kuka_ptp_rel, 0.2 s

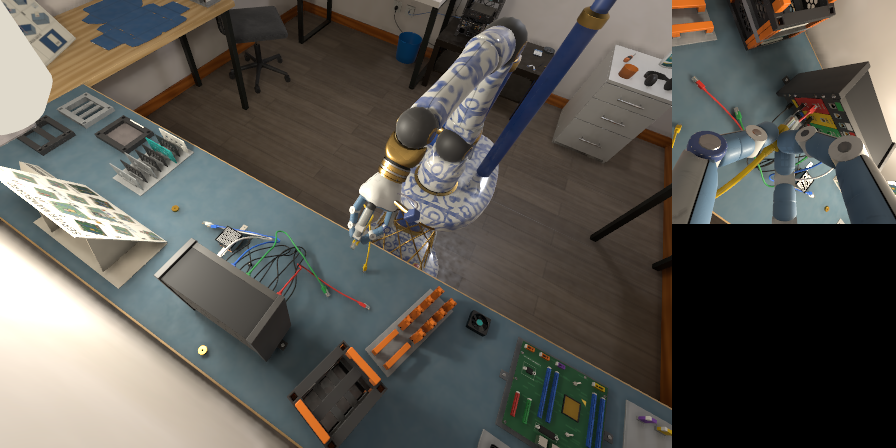R joints 20 2 5 101 5 41 49, 566 -121 364, 58 -9 -81, 30 -90 32, 4, tips 0 -14 146, 2 1 141, -11 7 146. Torso joints 514. Base. Camera 903 -55 953, -49 -18 -85, -44 89 7

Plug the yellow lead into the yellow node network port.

PTP_REL {A1 0.22, A2 1.67, A3 -0.27, A4 1.99, A5 0.73, A6 -3.58, A7 -1.28}
GRIP(0.0)
SET_thumb({thumb_x 0.0, thumb_y 1.2, thumb_z -0.1})
SET_index({index_x 0.3, index_y -0.2, index_z -0.2})
SET_middle({middle_x -0.7, middle_y 0.9, middle_z 0.8})
